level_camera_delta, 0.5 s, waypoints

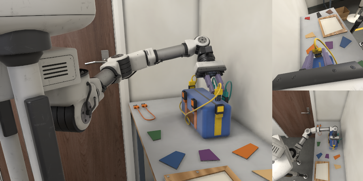R 290 259 838, 9 68 -73, -99 -1 -12, 29. Base. Camera 467, -2 28 96, 100 6 0

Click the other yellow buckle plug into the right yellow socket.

R506512498500500500471 B500500500
